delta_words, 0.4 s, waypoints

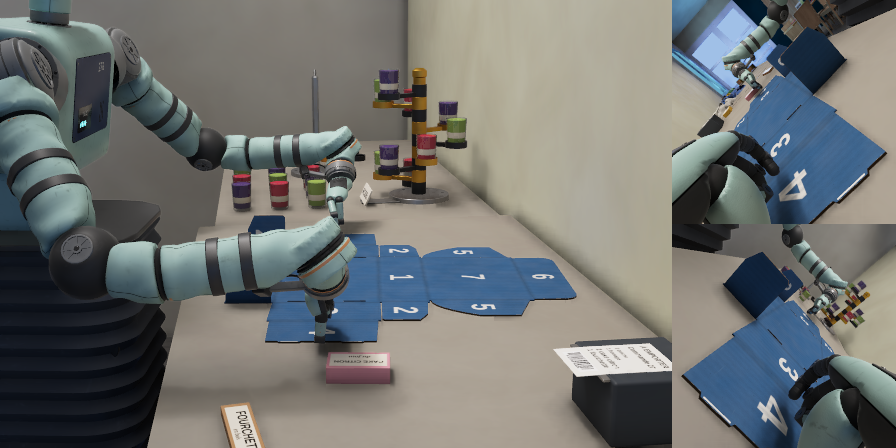R -28 452 1175, 1 98 21, 7 -21 98, 32, tips 13 9 91, 13 70 91, 5 37 63. L -8 452 1713, 0 98 -21, -1 21 98, 32, tips 13 -9 91, 13 -70 91, 5 -37 63. Base. Camera 464, 0 25 97, 100 2 0

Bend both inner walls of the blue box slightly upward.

R right 1 down 9 away 5t500500500m500500500 L down 9 near 7 open 1t500500500m500500500 B500500500
